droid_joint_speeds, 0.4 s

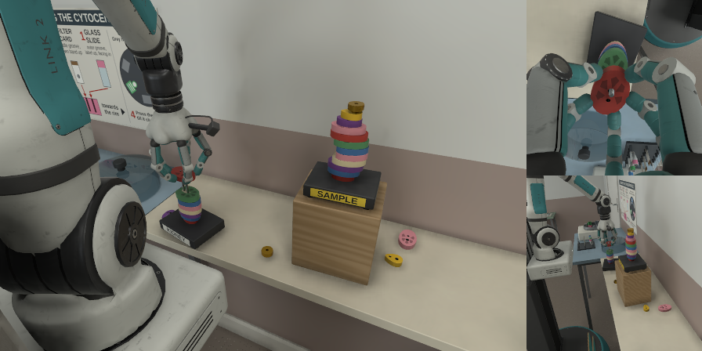R joints -25 -2 133 0 48 -105, 386 153 169, 1 1 -100, -65 76 0, 44, tips 0 -34 146, 30 -9 145, 13 18 146, -20 28 146, -33 -11 146. Torso joints 637. Camera -78 -296 523, 76 40 -51, 45 -89 -3

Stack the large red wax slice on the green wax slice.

[0.01, 0.15, 0.08, 0.02, -0.24, -0.02, 0.82, 0.000, 0.000, 0.000, 0.000, 0.000, 0.000, 0.000, 0.000, 0.000, 0.000, 0.000, 0.000, 0.000, 0.000, 0.000, 0.000]
